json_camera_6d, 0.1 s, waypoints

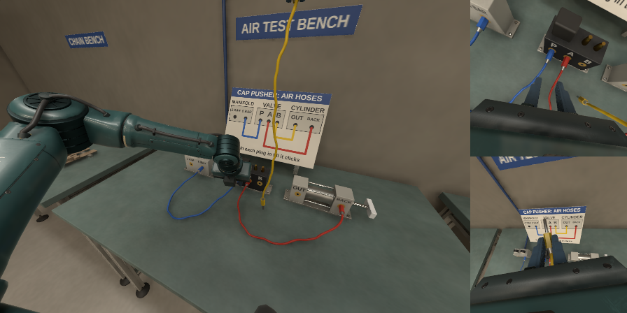R 118 -315 298, 13 12 98, 99 9 -14, 14. L 0 88 550, 10 49 87, 98 11 -17, 28. Base. Camera 472, 0 -85 -52
{"right": {"position": [0.118, -0.315, 0.298], "rotation": [0.103, -0.989, 0.110, 0.986, 0.087, -0.144], "gripper": 0.014}, "left": {"position": [0.000, 0.088, 0.550], "rotation": [0.183, -0.865, 0.467, 0.979, 0.114, -0.172], "gripper": 0.028}, "base": [0.000, 0.000, 0.000]}

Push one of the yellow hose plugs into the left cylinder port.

{"right": {"position": [0.118, -0.315, 0.298], "rotation": [0.103, -0.989, 0.110, 0.986, 0.087, -0.143], "gripper": 0.000}, "left": {"position": [0.000, 0.088, 0.550], "rotation": [0.182, -0.865, 0.467, 0.979, 0.114, -0.172], "gripper": 0.028}, "base": [0.000, 0.000, 0.000]}
